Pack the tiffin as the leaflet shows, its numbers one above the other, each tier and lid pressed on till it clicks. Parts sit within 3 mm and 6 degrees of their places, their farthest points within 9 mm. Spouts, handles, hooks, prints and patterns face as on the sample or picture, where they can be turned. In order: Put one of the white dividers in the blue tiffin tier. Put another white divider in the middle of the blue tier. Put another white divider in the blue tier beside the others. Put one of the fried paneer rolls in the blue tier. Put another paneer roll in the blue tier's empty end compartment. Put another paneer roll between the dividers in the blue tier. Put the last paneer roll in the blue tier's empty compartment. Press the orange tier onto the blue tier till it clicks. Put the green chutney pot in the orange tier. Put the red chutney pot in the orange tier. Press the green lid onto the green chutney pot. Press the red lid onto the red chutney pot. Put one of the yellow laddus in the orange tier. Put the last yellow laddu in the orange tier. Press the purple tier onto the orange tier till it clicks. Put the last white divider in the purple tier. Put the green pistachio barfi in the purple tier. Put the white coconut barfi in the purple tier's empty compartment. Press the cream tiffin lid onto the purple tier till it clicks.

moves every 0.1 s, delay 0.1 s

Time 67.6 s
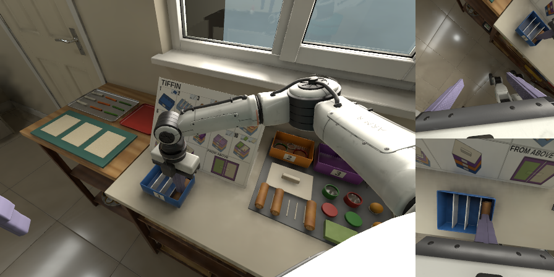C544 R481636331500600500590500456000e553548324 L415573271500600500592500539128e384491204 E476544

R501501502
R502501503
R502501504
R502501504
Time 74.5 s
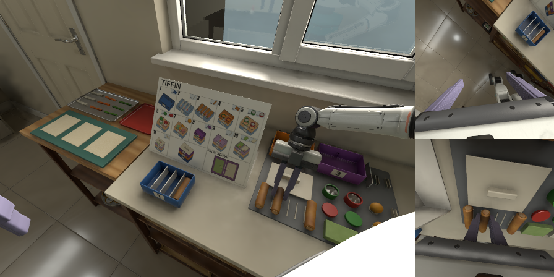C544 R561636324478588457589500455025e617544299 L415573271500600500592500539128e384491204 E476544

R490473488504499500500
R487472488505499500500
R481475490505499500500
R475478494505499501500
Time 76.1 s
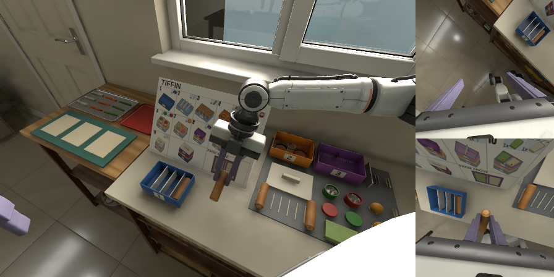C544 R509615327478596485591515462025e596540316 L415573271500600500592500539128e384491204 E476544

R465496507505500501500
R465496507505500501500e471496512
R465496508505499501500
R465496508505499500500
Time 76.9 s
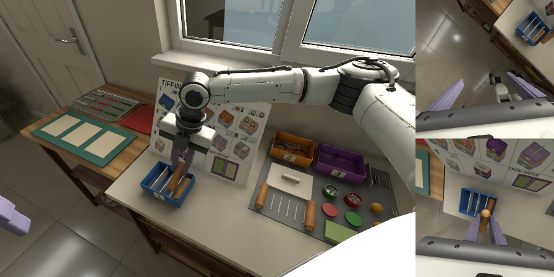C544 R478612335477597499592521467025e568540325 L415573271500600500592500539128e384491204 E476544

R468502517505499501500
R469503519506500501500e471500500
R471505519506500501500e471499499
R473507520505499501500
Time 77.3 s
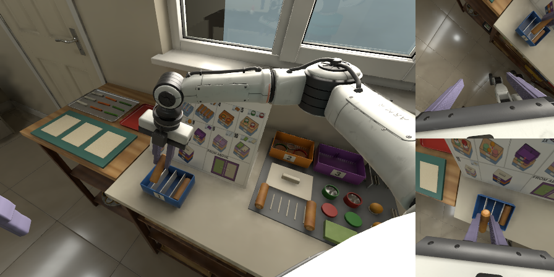C544 R466614342476597505592524469025e557541325 L415574271500600500592500539128e384491204 E476544

R480512515504499501500
R488515509
R495510504
R499503501
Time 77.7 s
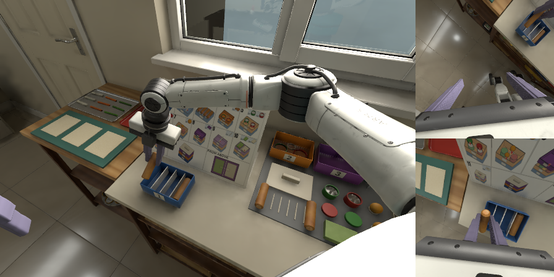C544 R458619348475596509592526472025e547543324 L415573271500600500592500539128e384491204 E476544

hold
hold
R500506500501500501500
R500513500
R500517499
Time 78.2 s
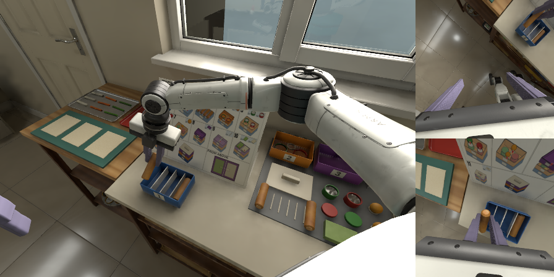C544 R458621348474596510592527472025e548545324 L415573271500600500592500539128e384491204 E476544

R500518498
R499518497
R499518497
R499514498
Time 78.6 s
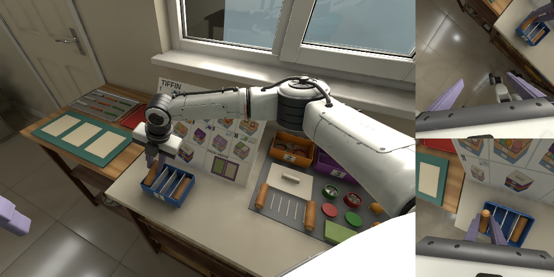C544 R458629347474596510592527472025e547549323 L415573271500600500592500539128e384491204 E476544

R499509499500500500512
R500504499e499499500
Re499497501
hold
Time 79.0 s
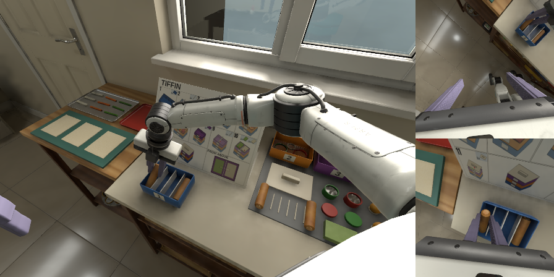C544 R458632346475596510592527472025e546550323 L415573271500600500592500539128e384491204 E476544

R500500500
hold
hold
hold
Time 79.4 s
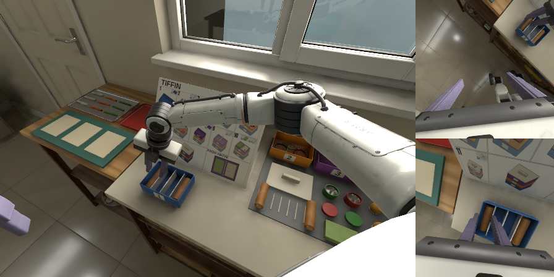C544 R457632346474596510592528472037e546549323 L415573271500600500592500539128e384491204 E476544

hold
hold
hold
hold
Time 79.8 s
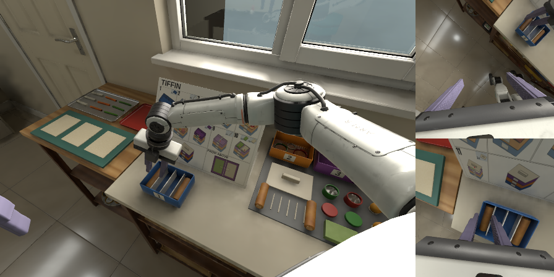C544 R457632346474596510592527472037e546549323 L415573271500600500592500539128e384491204 E476544

hold
hold
hold
hold
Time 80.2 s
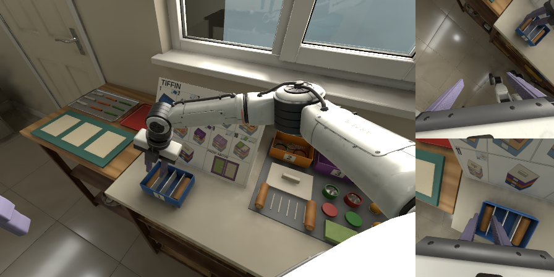C544 R457632346474596510592527472037e546549323 L415573271500600500592500539128e384491204 E476544

hold
R508491498499500500500
R519484496498501499500
R534485492497501499500
R546489489495501499500
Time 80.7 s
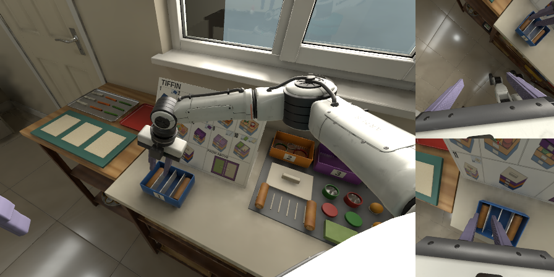C544 R463628345475596509592526471037e550548324 L415573271500600500592500539128e384491204 E476544

R552492488494501498500e546491501
R553493487494501498500
R554495487493501498500
R554497487493501498500
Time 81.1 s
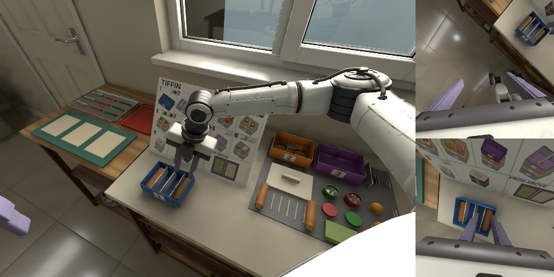C544 R486624339477597501592522467037e571544324 L415573271500600500592500539128e384491204 E476544

R554498487494501498500
R554499487494502498500
R555500487493502498500e544493480
R554500487493501498500
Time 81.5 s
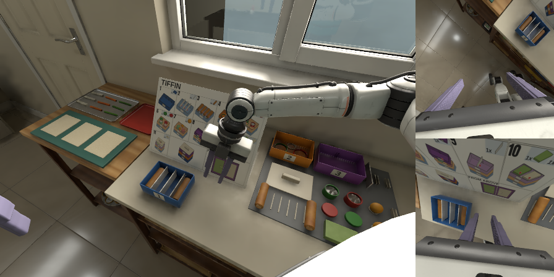C544 R510623333479598493591517463037e593543318 L415573271500600500592500539128e384491204 E476544

R553499487494501498500
R554499487494501498500
R554499488494501498500
R554500487494501498500
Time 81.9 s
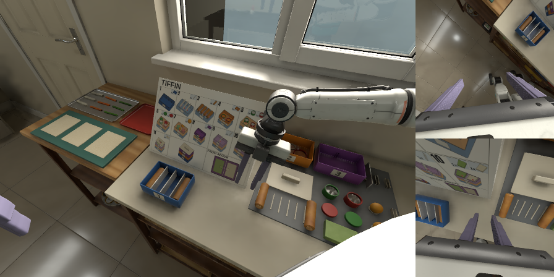C544 R537623327481597484591511460037e615540302 L415573271500600500592500539128e384491204 E476544

R554501487493501498500
R553502488494501498500
R553503488494501498500
R553504487494502499500
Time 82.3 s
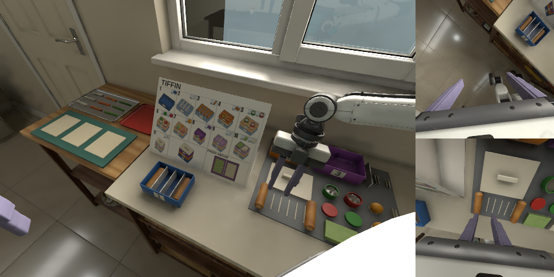C544 R558623321482595476590506457037e624538291 L415573271500600500592500539128e384491204 E476544

R552505488494502499500
R549508489494501498500
R535513492496500498500
R521516495498500499500
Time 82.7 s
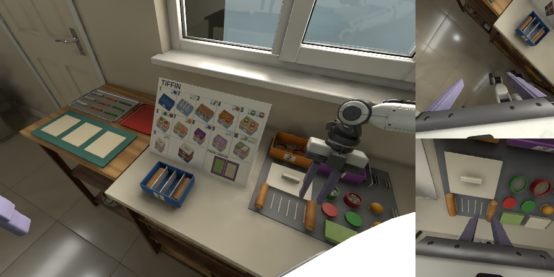C544 R580626316482593468589501455037e630536279 L415573271500600500592500539128e384491204 E476544

R509511498
hold
hold
hold
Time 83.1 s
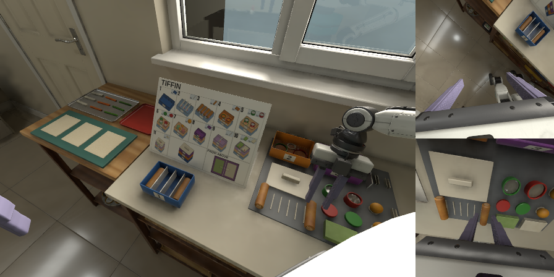C544 R584630315483593467589501455037e631536278 L415573271500600500592500539128e384491204 E476544

hold
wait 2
R499500501
hold
hold
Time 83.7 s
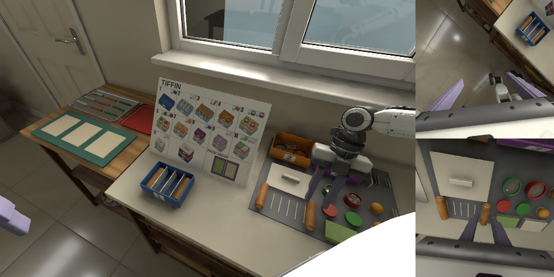C544 R584630315483593467589501455037e630536279 L415573271500600500592500539128e384491204 E476544

hold
R501508499499500500500
R501516499
R501519500
R501517499500500500491
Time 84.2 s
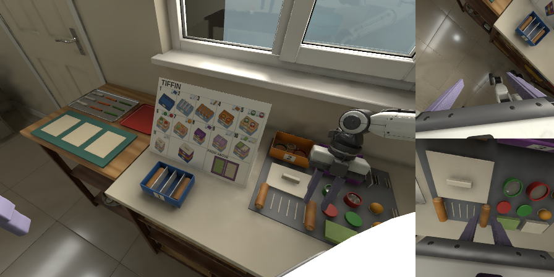C544 R584635315483593466589500455037e629537281 L415573271500600500592500539128e384491204 E476544

R500513500
R500511500
hold
R500502500
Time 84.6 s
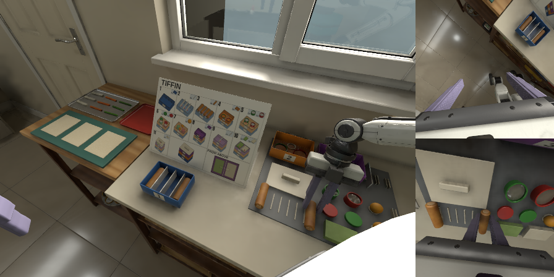C544 R584640315483593466589500455028e629538283 L415573271500600500592500539128e384491204 E476544

R500500500
hold
hold
hold
R500500500500500500497
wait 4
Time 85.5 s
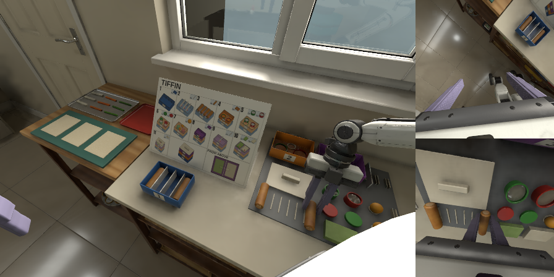C544 R584640315483593467589500455027e628538283 L415573271500600500592500539128e384491204 E476544

hold
hold
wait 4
R500496500
R498492500
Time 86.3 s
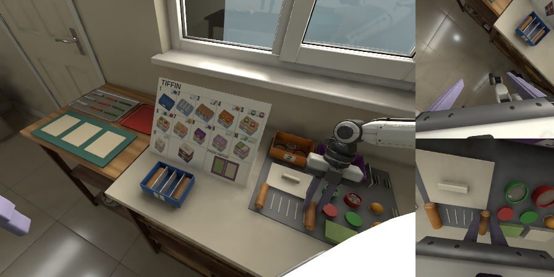C544 R584640315483593466589500455026e629538283 L415573271500600500592500539128e384491204 E476544

R489489503501500499500
R478487505502500499500
R470487507502500499500
R467489507502500498500
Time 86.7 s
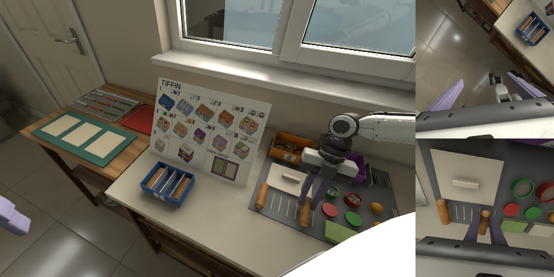C544 R577635316484594468589500455026e628538283 L415573271500600500592500539128e384491204 E476544

R467489508503500498500
R466489508503500499500
R466490508503500499500e488501519
R466490507503500499500e485499521
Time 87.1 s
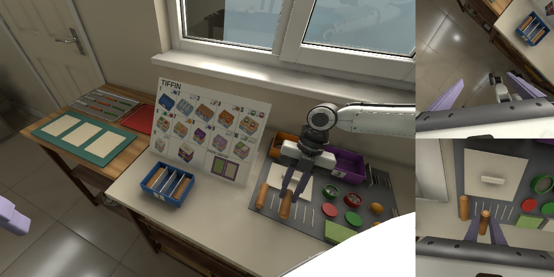C544 R562630320487595472589499455026e624539290 L415573271500600500592500539128e384491204 E476544

R466490508503500499500
R466491507503500499500
R466491507503500499500
R466491508503499499500
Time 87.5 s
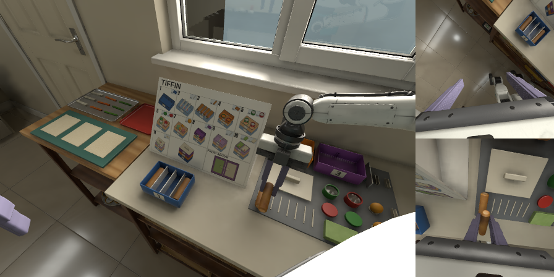C544 R547626323489597477589499455026e617539300 L415573271500600500592500539128e384491204 E476544

R465491509504499499500
R465491508504500499500
R466491507503500499500
R466491508503500499500
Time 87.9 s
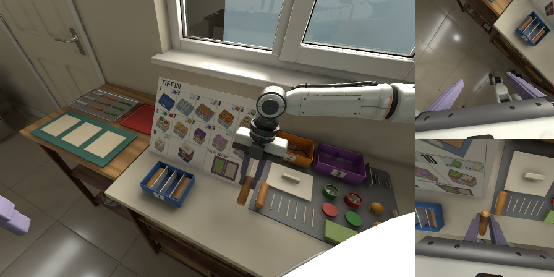C544 R530621328492598483590500456026e603540312 L415573271500600500592500539128e384491204 E476544

R466491508503500499500
R466491508503500499500e468496517
R466492508503500499500e469494515
R465492508504500499500
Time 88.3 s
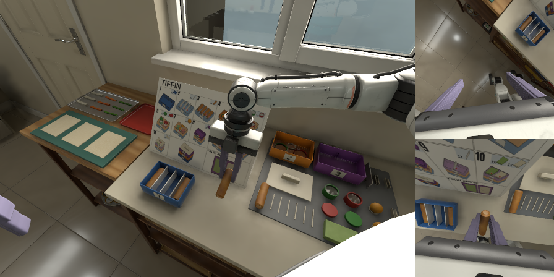C544 R514618332494599487590500456026e590539319 L415573271500600500592500539128e384491204 E476544

R465493508504500499500
R465493508503500499500
R465495508503499499500
R465497508504499499500
